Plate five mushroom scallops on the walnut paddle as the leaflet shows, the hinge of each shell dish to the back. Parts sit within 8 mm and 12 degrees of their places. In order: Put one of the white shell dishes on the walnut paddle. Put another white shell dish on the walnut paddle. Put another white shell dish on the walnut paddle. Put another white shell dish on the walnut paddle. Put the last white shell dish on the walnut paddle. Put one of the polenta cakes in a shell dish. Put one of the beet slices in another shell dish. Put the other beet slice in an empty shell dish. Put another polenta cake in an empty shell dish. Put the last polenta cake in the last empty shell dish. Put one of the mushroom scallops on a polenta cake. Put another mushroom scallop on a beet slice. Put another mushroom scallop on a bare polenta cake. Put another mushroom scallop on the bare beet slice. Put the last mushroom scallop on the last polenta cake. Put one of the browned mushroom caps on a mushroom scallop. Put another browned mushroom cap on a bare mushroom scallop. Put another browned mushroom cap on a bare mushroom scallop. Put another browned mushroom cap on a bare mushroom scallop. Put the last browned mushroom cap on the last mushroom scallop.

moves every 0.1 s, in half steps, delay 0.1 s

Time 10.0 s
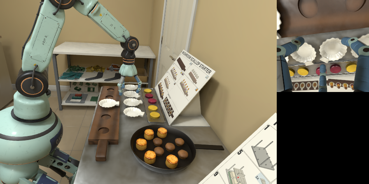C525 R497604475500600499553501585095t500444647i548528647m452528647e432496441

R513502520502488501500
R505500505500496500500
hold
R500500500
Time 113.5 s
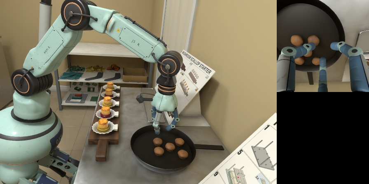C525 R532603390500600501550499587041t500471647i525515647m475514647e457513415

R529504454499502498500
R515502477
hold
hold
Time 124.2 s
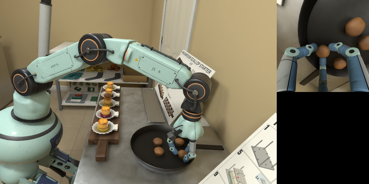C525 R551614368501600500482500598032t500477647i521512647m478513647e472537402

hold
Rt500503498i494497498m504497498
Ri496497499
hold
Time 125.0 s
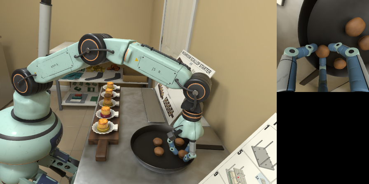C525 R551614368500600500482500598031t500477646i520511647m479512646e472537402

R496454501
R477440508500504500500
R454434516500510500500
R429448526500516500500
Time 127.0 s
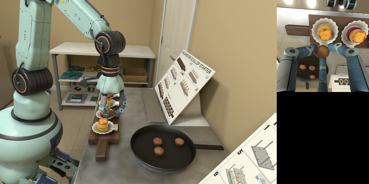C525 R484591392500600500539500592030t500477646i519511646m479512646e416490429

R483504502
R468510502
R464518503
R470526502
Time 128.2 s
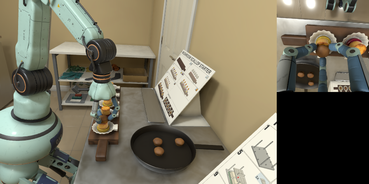C525 R477598393500600500539500592036t500474646i522513647m477513646e414489430

Rt500498500
hold
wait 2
R502480501t500498500i502501500m498501500
R507462498
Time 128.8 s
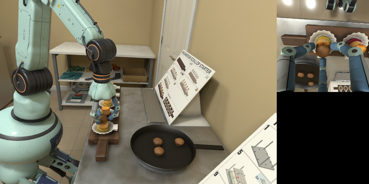C525 R477598393500600500539500592041t500471647i525515647m475514646e414489430

R524466490
R547482480
R575502469
R592518461
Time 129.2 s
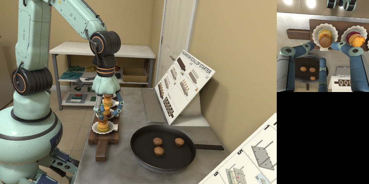C525 R482591390500600500539500592045t500469647i527516647m474515646e415490429

R597528458
R596530460
R598532461
R599532459
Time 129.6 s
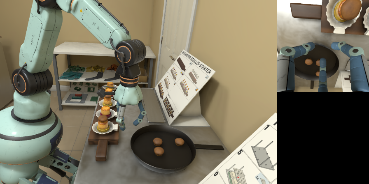C525 R503596382500600501539500592045t500469647i527516647m474515646e434497419

R594532460
R589530462
R570524472
R547516480
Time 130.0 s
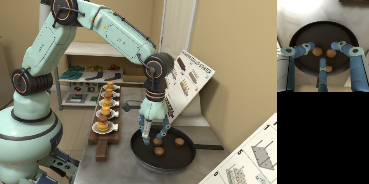C525 R523603373499600501539500592045t500469647i527516647m473515646e452510410

R524506490
R507502498
hold
hold
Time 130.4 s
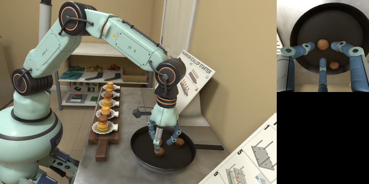C525 R530605370500600500539500592045t500469647i527516647m473515646e457515408

R500522500
R500542500
R500544500
R498534499
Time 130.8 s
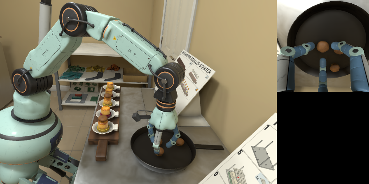C525 R530609370500600500539500592045t500469647i527516647m473515646e458516407

R500518500
hold
R500500500
Rt500506500i494497500m505497500
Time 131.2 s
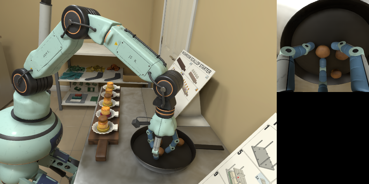C525 R530614370500600500539500592045t500469647i527516647m473515646e459517407

Rt500502500i498499500m501499500
Rt500505499i493496498m506496498
Rt500505500i495497500m504498500
hold
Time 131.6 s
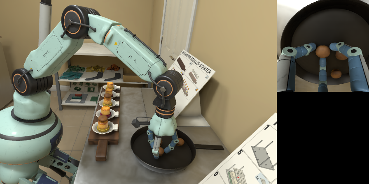C525 R530614370500600500539500592036t500473646i522513646m477513646e459517407

Ri497498501m502499501
Rt500501499i497498498m502499499
Rt500504498i493496496m506496497
Ri494496496
Rt500506498i493496497m507496497
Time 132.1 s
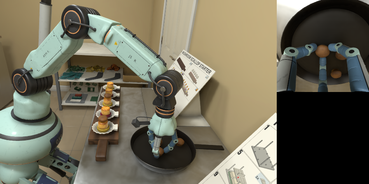C525 R530614370500600500539500592032t500476646i520512646m479512646e459517407

Ri494496498m507497498
Rt500506498
hold
R500496500
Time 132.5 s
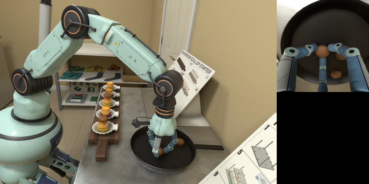C525 R530614370500600500539500592030t500476646i519511646m480512646e459517407

R500478500
R498458501
R486442513
R472436527500502500500
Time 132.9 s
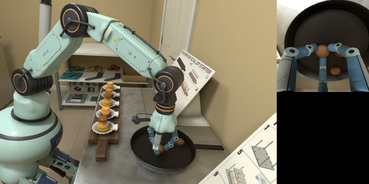C525 R529609370500600500539500592030t500477646i519511646m480512646e457516407

R450446546
R434462561500504500500
R425474569500506500500
R427482569499504502500
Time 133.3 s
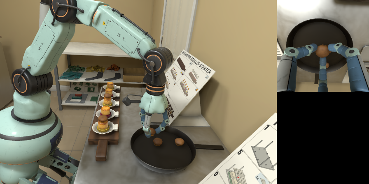C525 R519598380501600500541500591030t500477646i519511646m480512646e446504415

R425486569501504502500m506495497
R425488570501506502500
R422488572501506502500
R424488572502506501500
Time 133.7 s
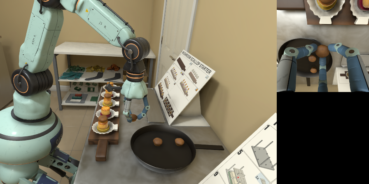C525 R503595395501600500544500590030t500476646i519511646m480511646e430494424

R428488567
R431488562501504502500
R447490548
R466494534
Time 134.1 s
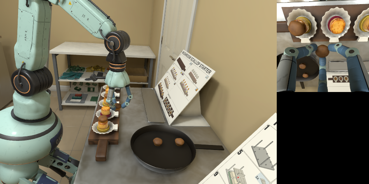C525 R487592410501600500548500588030t500476646i519511646m480511646e413489431

R483498516
R495500505
hold
hold
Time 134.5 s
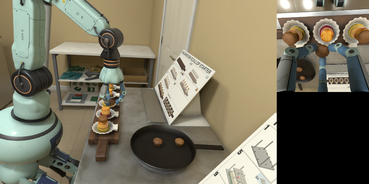C525 R482591415500600500548500588030t500476646i519511646m480511646e407488432

R486502505
R470508510
R467516514
R474526512
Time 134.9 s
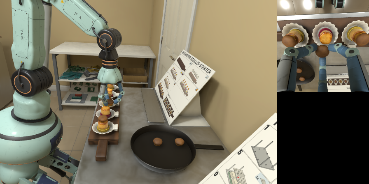C525 R479592416500600500548500588030t500476646i519511646m480511646e405488433

R486526505
R496520501t500504498i496497498m505498498
R500510500t500501500i498499500m502499500
Rt500499500i501501500m499500500
